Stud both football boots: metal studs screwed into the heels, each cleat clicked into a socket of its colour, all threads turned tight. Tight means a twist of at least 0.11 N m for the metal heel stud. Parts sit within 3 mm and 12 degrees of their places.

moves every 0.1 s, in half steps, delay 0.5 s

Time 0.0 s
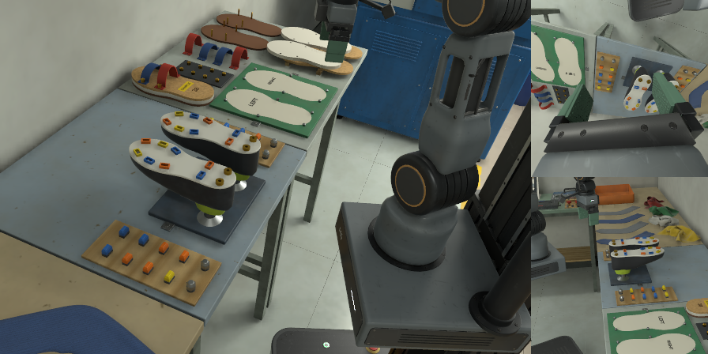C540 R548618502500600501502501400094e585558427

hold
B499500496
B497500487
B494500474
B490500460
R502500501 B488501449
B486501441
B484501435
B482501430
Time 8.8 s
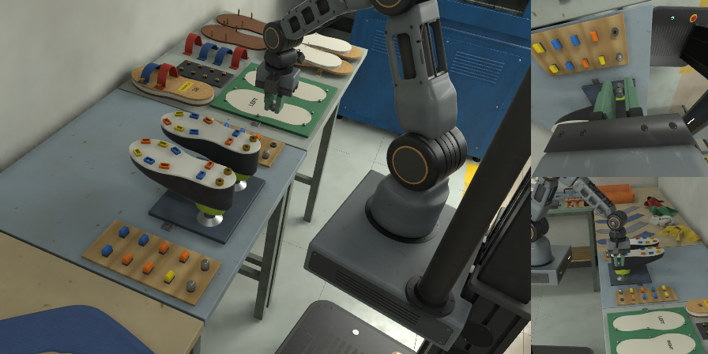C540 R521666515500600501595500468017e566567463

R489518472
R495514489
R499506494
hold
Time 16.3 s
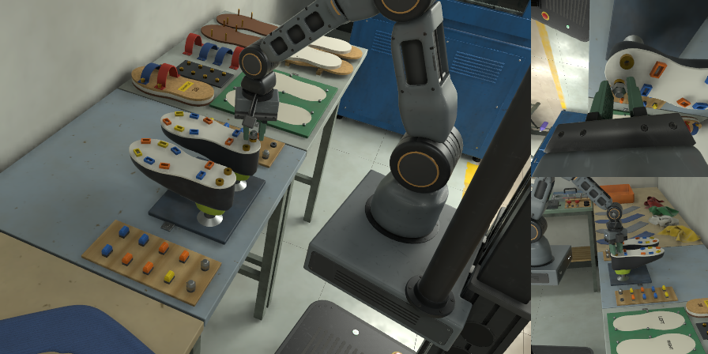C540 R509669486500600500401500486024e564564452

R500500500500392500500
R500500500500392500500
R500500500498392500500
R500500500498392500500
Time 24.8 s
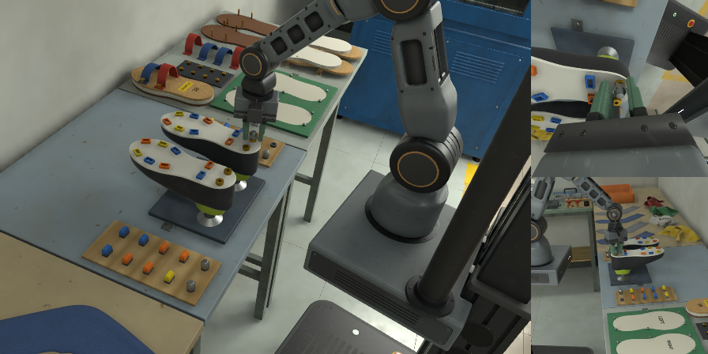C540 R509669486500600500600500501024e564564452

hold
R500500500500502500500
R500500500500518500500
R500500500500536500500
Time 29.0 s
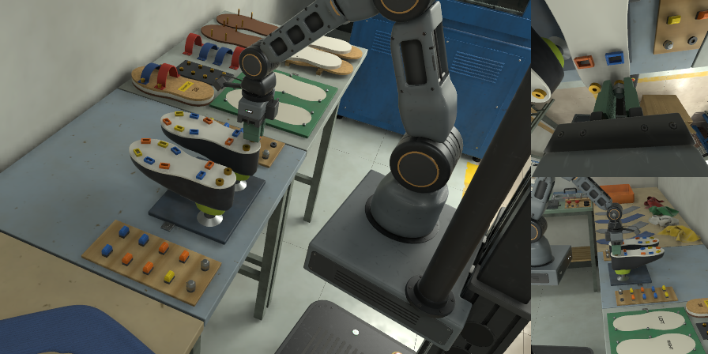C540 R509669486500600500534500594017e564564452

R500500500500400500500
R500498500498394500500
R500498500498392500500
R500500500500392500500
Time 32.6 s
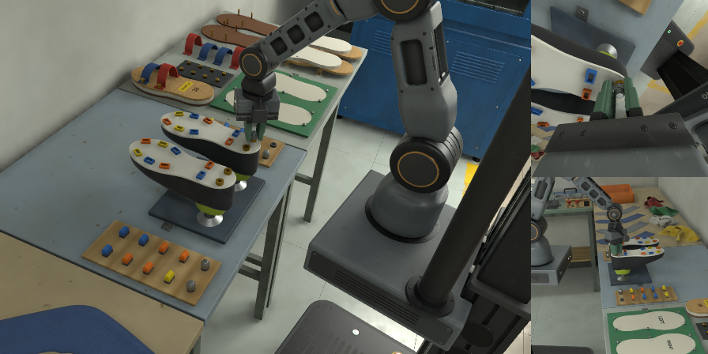C540 R509669486500600500598500518017e564564452

R500500500502606500500
R498500500502610500500
R498500500500610500500
R498500500500612500500
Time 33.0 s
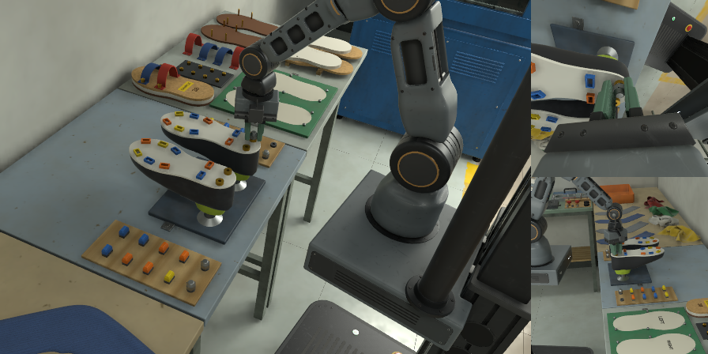C540 R509669486500600500600500492017e564564452

R498500500501612498500
R498500500501610498500
R498500500500612500500
R498500500500612500500
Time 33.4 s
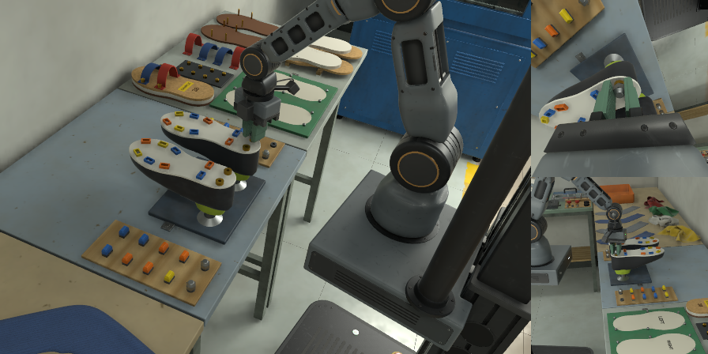C540 R510669486500600500565500424017e564564452

R498500500502612500500
R499500502502612500500
R499502502502612500500
R499502502502610500500
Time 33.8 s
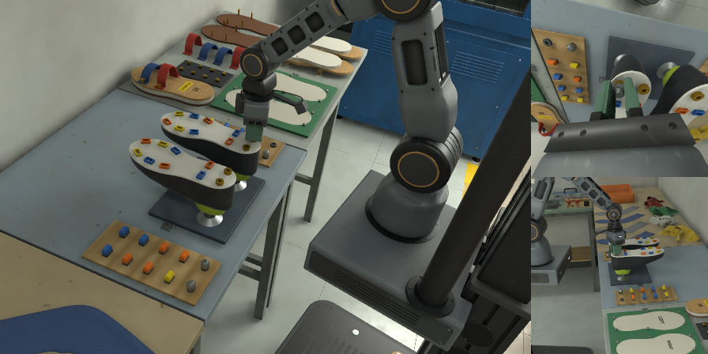C540 R510669486500600500485500401017e564564452

R499502502501610498500
R499502502501612498500
R500502502502612500500
R500502502502612500500
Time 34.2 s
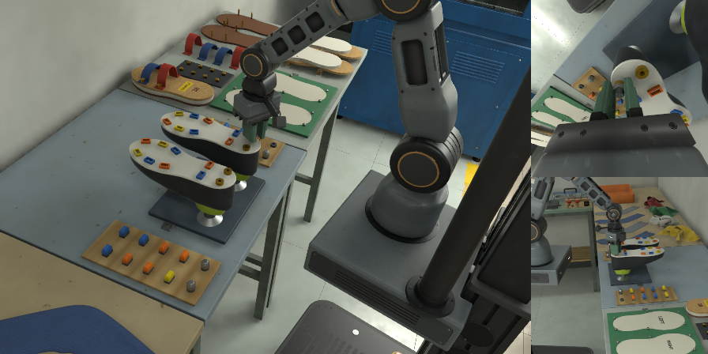C540 R509669486500600500422500438017e564564452

R500502502501612498500
R500502502501612498500
R500502502501608498500
R500502502502598500500
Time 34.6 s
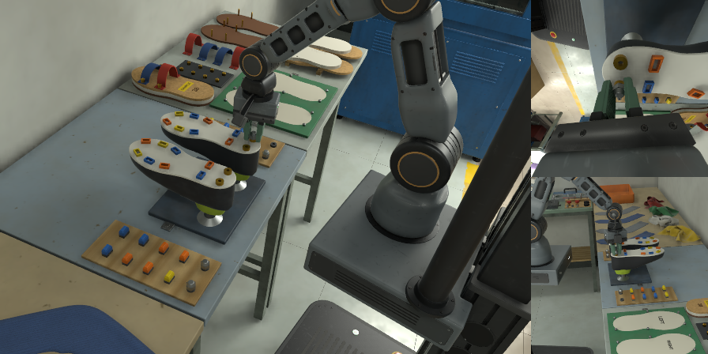C540 R509669486500600500404500529017e564564452

R500502502502584500500
R500502502500566498500
R500502502500546498500
R500502500502524500500
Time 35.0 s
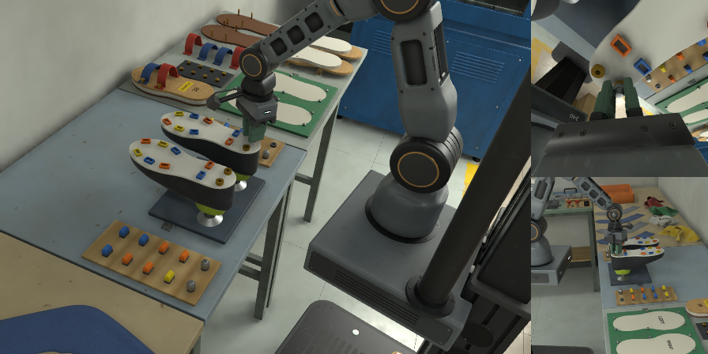C540 R509669486500600500460500591017e564564452

hold
hold
R502500500500500500510
R502500500500500500507
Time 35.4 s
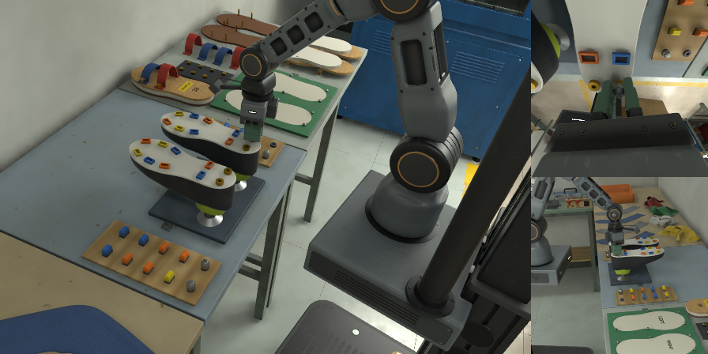C540 R509669486500600500523500597017e564564453

hold
hold
R500500500500494500500
R498500500500472500500
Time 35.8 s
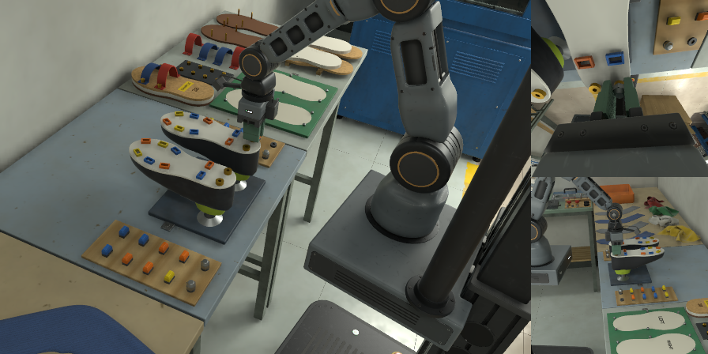C540 R509669486500600500534500594017e564564452

R500500500500446500500
R500500500500420500500
R500500500498400500500
R500500502498392500500
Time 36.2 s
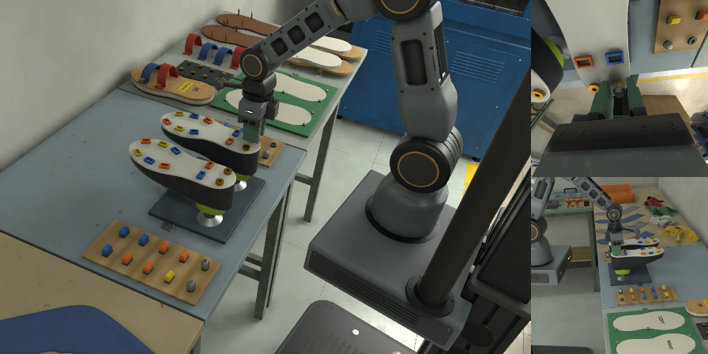C540 R509669486500600500533500594024e564564452

R500500502500394500500
R500500500500392500500
R500500500498392500500
R500500500498392500500
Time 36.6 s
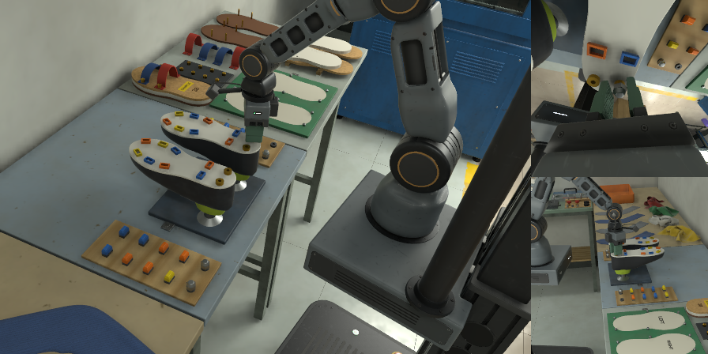C540 R509669486500600500485500599024e564564452

R500500500500392500500
R500500500500392500500
R500500500498394500500
R500500500498392500500
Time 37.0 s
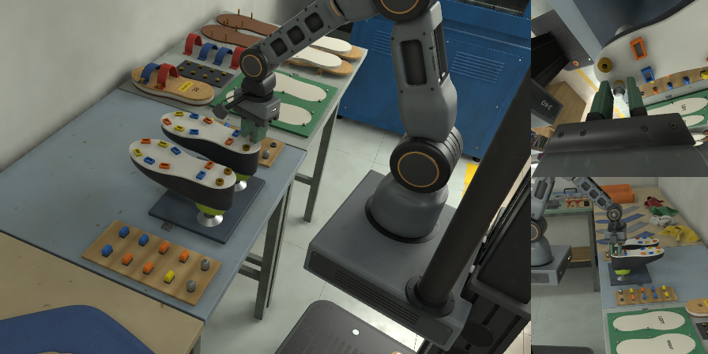C540 R509669486500600500417500556024e564564452

R500500500498390500500
R500500500500392500500
R500500500500392502500
R500500500498392500500
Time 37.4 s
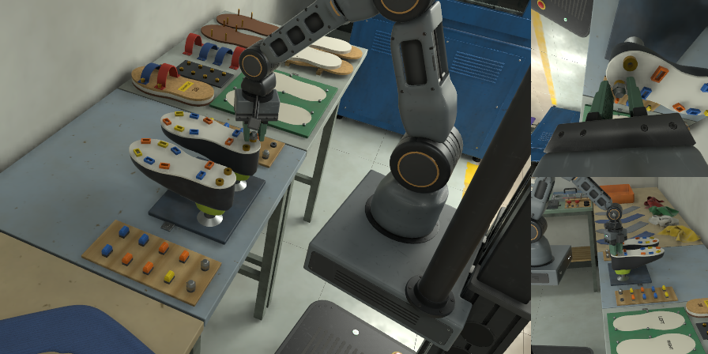C540 R509669486500600501403500477024e564564452

R500500500498392500500
R500500500500394500500
R500500500500392500500
R500500500498390500500
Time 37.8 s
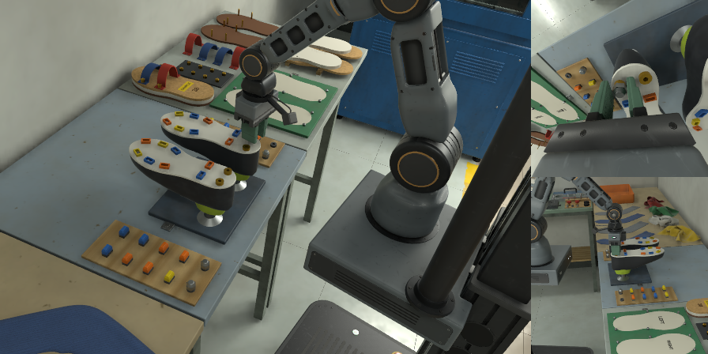C540 R509670486500600500452500412024e564564452

R500500500498392500500
R500500500500392500500
R500500500500394502500
R500500500499406502500
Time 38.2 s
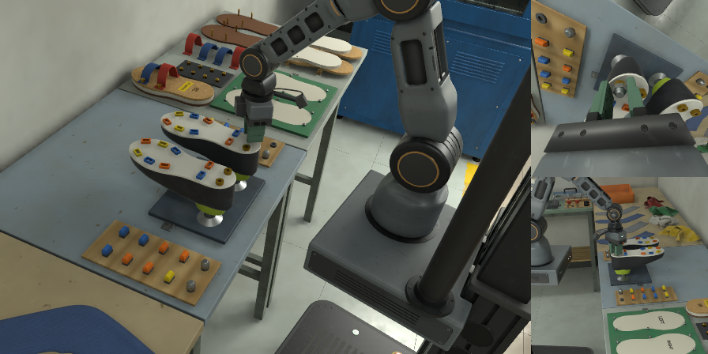C540 R509669486500600500532500405024e564564452

R500500500498420500500
R500500500500442500500
R500500500500462500476
R500498500500482500500
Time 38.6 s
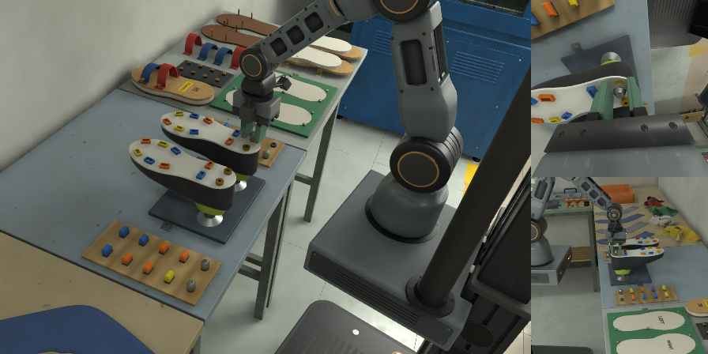C540 R509670486500600500592500460024e564564453

hold
R500500502500500500500
hold
hold
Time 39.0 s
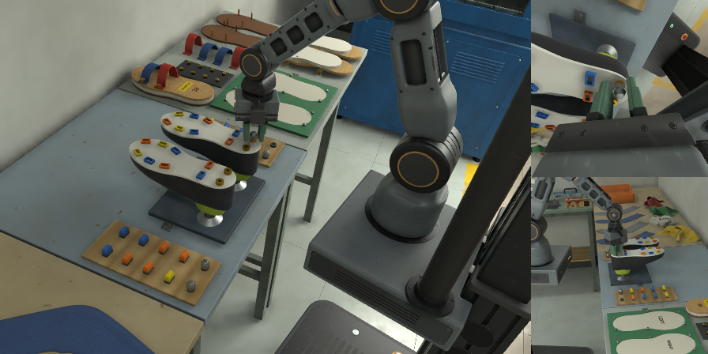C540 R509670486500600499599500510024e564564453

R500500500500502500500
R500500500500518500500
R500500500500536500500
R500500500500556500500
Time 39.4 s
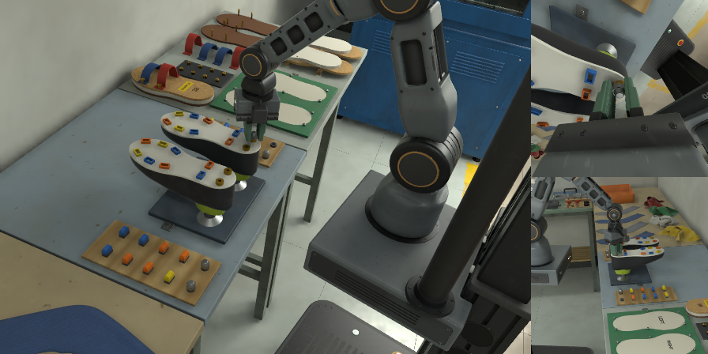C540 R509669486500600499598500518018e564564453

R500500500502576500500
R500500500502594500500
R500500500502608500500
R500500500502614500500
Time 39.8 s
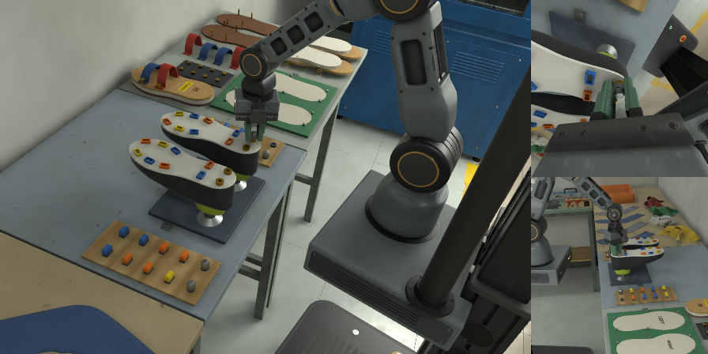C540 R509669486500600499599500513017e564564453

R500500500500614498500
R498500500500614498500
R498500500501614498500
R498500500502614500500
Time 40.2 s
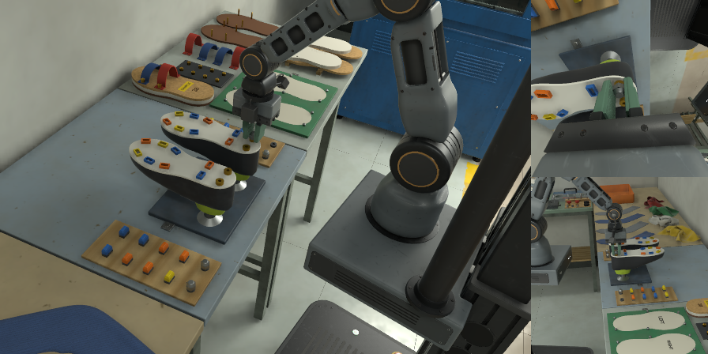C540 R509669486500600500591500458017e564564452

R498502500502614500500
R498502500500616500500
R499502502502616500500
R499502502502614500500
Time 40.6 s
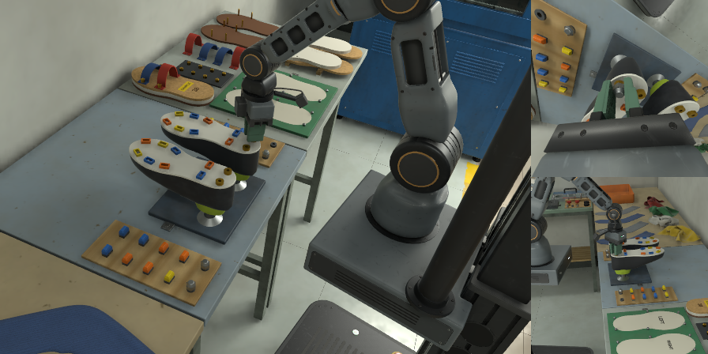C540 R509669486500600500515500401017e564564452

R499502502502614500500
R500502502502616500500
R500502502502612500500
R500502502502596500500
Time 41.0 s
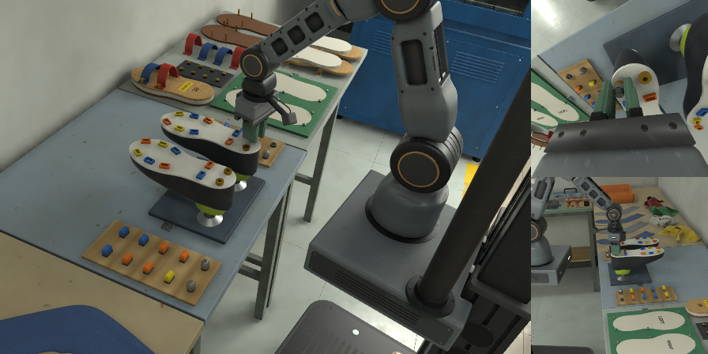C540 R509670486500600500442500419017e564564452

R500500502500580498500
R500500502500564498500
R500500502502550500500
R500500502502540500500
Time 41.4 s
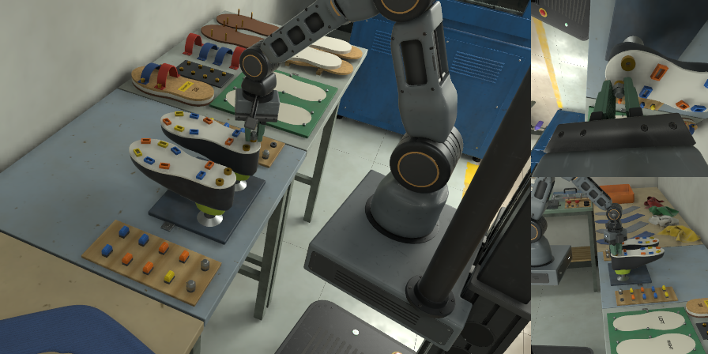C540 R509670486500600500400500504017e564564452

R500500502501534498500
R500500502500528500500
R500500502500522500500
R500500502500514500500
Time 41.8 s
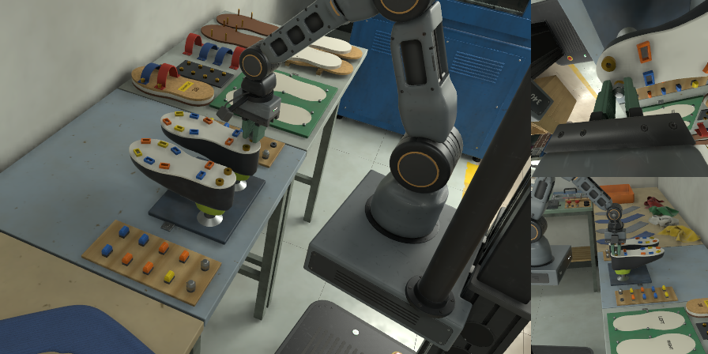C540 R509670486500600500418500557017e564564452

hold
hold
R500500502500500500510
R500500502500500500507
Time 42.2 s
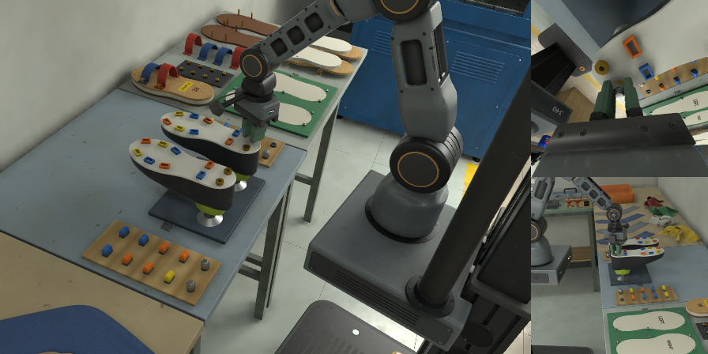C540 R509670486500600500434500575017e564564452

hold
hold
hold
hold
R500498498
